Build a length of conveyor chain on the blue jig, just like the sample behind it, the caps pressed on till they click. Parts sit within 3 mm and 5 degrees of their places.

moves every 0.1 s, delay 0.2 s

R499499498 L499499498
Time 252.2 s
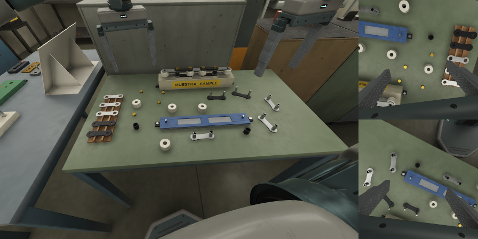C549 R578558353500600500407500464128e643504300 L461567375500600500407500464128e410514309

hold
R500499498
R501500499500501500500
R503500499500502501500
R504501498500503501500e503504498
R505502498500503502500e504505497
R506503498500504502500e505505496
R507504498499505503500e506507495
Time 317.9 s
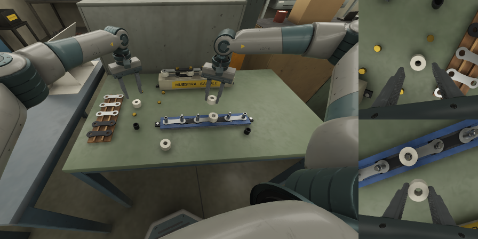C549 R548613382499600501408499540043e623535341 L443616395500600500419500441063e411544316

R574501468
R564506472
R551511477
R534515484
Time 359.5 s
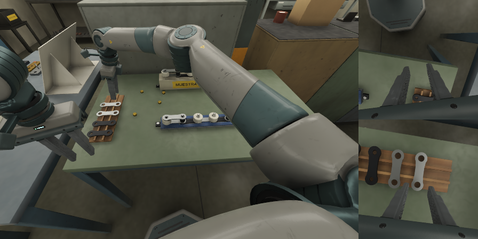C549 R413615392478597497492501600043e504544351 L430596299501600500407501463038e355523262

hold
hold
hold
hold
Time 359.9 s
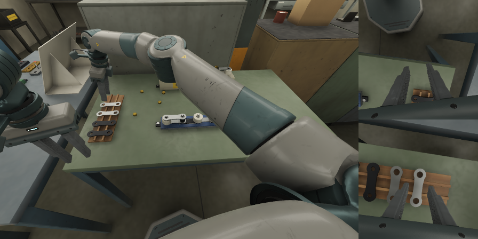C549 R409615391477597498492500600043e497546346 L430596299500600500407500464038e354523261

hold
hold
R503498499500500501500 L502500500
R505498499 L503500500
hold
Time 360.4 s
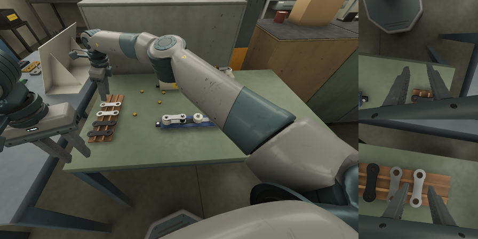C549 R409615391477597498492500600043e497546346 L430596299500600500407500464038e354523261

L503499500
hold
hold
hold
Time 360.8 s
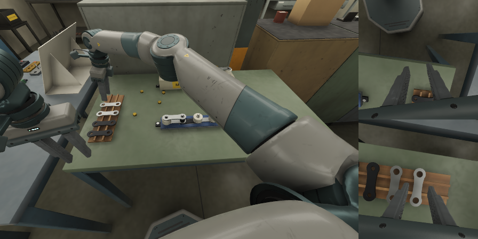C549 R409615391476597498492500600043e498545347 L430596299500600500407500464038e354523262

R503507499
R503516499
R503528499
R503534500
R503532499
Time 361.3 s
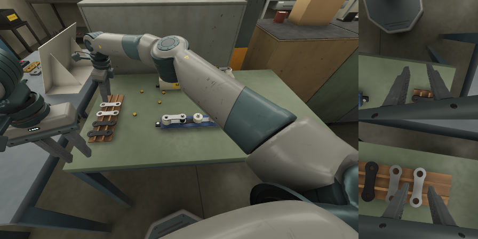C549 R409621391476597498492500600043e498548348 L430596299500600500407500464038e354523262

R502525499
R502514499
R502506499500500500470
hold
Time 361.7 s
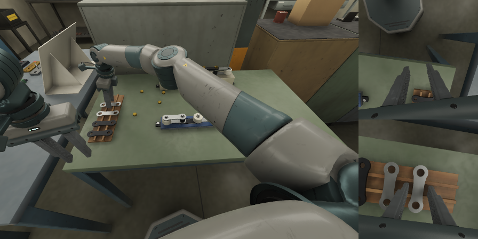C549 R410629391476597498492500600043e498554347 L430596299500600500407500464038e354523262

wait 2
R502498498
R502491498
R504480498
R512464496
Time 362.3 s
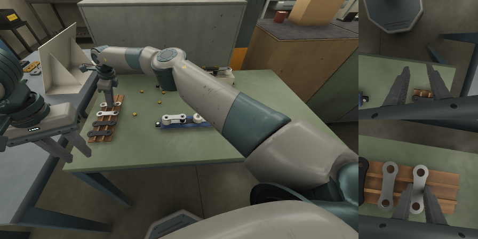C549 R410630391476597498492500600024e498554347 L430596299500600500407500464038e354523262

R523454494e532464517
R540458491
R554468488
R567481485
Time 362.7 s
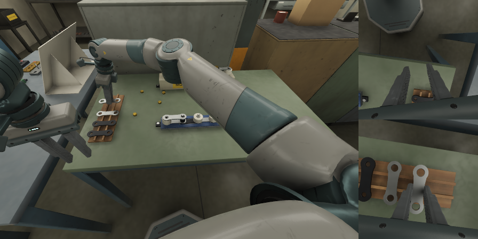C549 R414619390476597499492500600024e508543353 L430596299500600500407500464038e355523262

R576489483499500500500
R583495481
R586497480
R587499480
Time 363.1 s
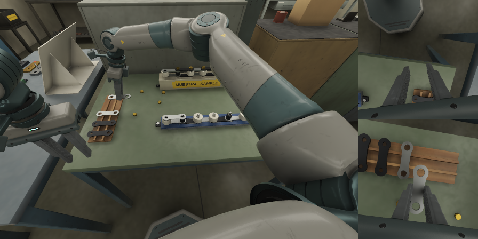C549 R434613386476597499492499600024e535533361 L430596299500600500407500464038e354523262

R587499480e584490501
R587500480e583493496
R586499480e582495491
R586499480e582498486
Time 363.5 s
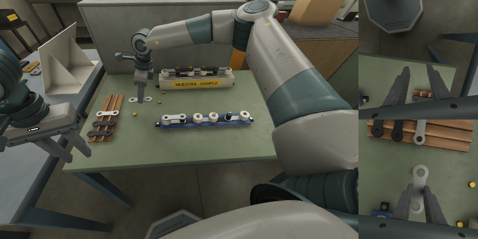C549 R462612380475597499492499600024e564529363 L430596299500600500407500464038e354523262

R586499480e581501481
R586499480e580504476
R586500480e582507470
R586500480e579511465
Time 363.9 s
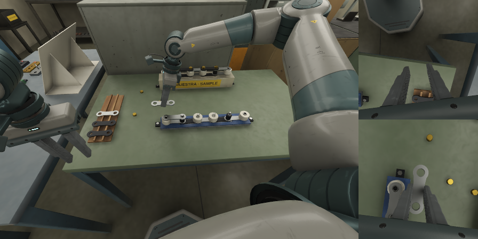C549 R494612373475597499492499600024e592529357 L430596299500600500407500464038e354523262

R584500481e575514461
R577502482e568517460
R565504485e557518463
R548508489e540516472
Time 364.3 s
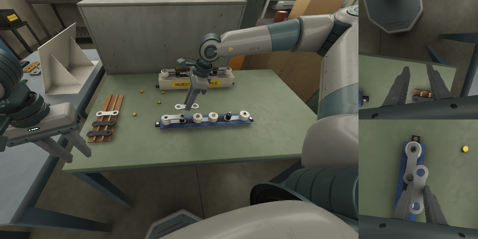C549 R518612368475597499492499600024e618533345 L430596299500600500407500464038e353523262

R531511493e523511483
R516510496
R507507497
hold
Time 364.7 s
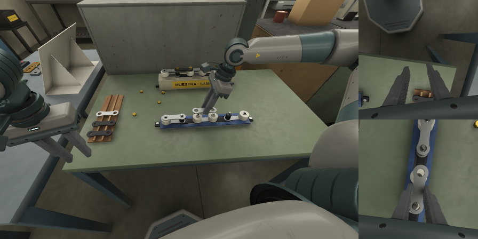C549 R533616365476597498492500600024e628537337 L430596299500600500407500464038e353523262

hold
hold
R500498499
hold
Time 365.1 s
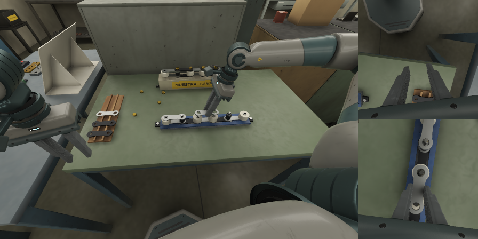C549 R534617365476597498492500600024e629538337 L430596299500600500407500464038e353523262

hold
R499498499
R497499500
hold
R498499499
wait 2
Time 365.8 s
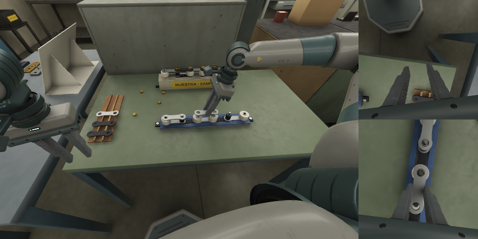C549 R534617365476597498492500600024e628538337 L430596299500600500407500464038e353523262

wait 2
R500499499
R501501500
R501503500
R501505499
R500506499
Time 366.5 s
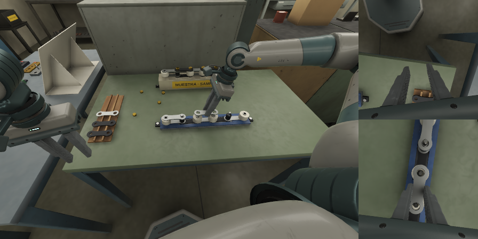C549 R534617365476597498492500600024e628538337 L430596299500600500407500464038e353523262

R500506498
R500506499
R500506499
R500506499
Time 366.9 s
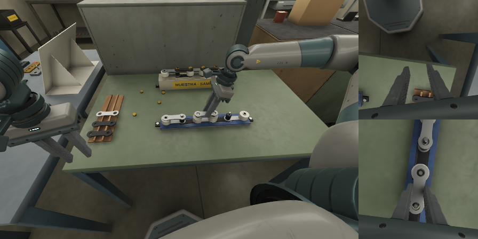C549 R534620365476597498492500600024e628539337 L430596299500600500407500464038e353523262

R500506499
R499505499
hold
hold
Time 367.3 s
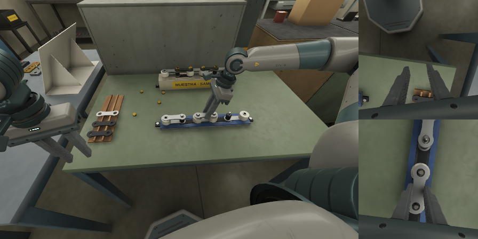C549 R534623365476597498492500600024e628540338 L430596299500600500407500464038e353523262

R500499498
hold
hold
R500499499500501500511
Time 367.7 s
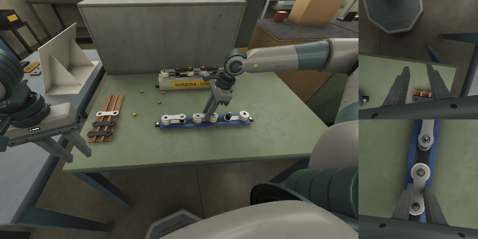C549 R534623365476597498492500600024e628540338 L430596299500600500407500464038e353523262

hold
hold
hold
R500498499
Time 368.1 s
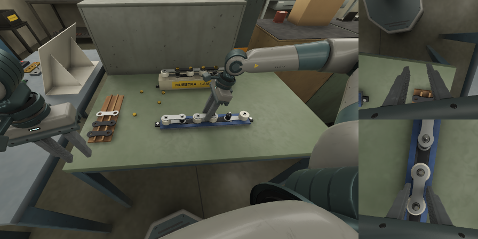C549 R534623365476597498493500600035e628540338 L430596299500600500407500464038e353523262

R500491499
R496482499
R481474500
R463472502501500499500e466478523
R442478504501500497500e443472537
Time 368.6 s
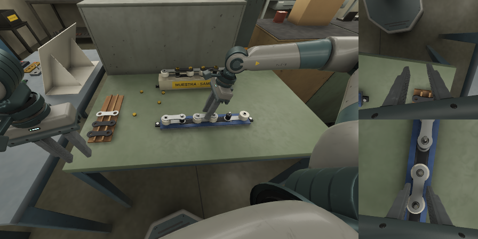C549 R532619365476597498493500600035e627538338 L430596299500600500407500464038e353523262

R427486505501499496503e425472544
R418494505500500496500e412478545
R415497505500500496500e408483540
R415499504501500496500e405487533
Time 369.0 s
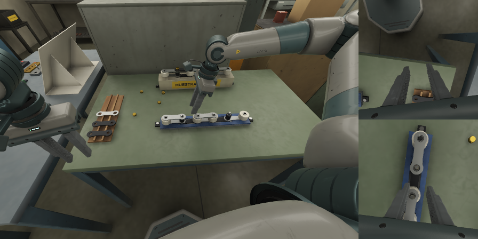C549 R508613367481598498493500600038e606529351 L430596299500600500407500464038e354523262

R415499504501500495503e403489526
R416499505501500495500
R415499505501500495500
R415499505501500495500
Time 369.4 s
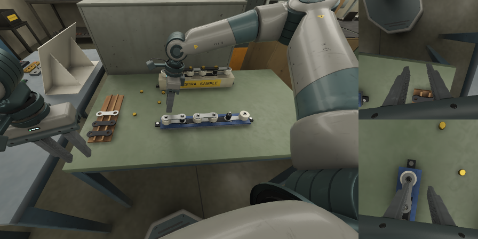C549 R480613369487599499493500600041e574525361 L430596299500600500407500464038e354523262

R415500505501500495500
R416500506501500496500e403508492
R416499506501500496503
R417499506502500496500
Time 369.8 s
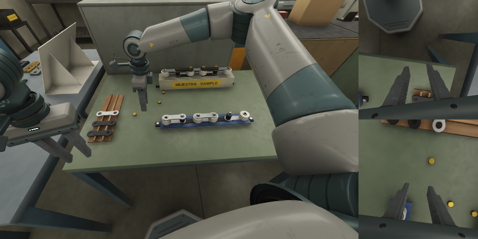C549 R452613371493600499493501600043e542526361 L430596299500600500407500464038e354523262

R418499506502500496500
R424501506
R432503505501500498500
R446505504
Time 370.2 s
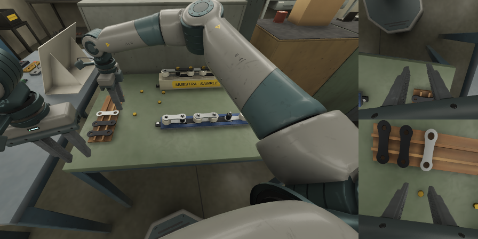C549 R428613373498600499493501600044e511532353 L430596299500600500407500464038e354523262

R461509503501500499500
R477508502
R490505502
hold
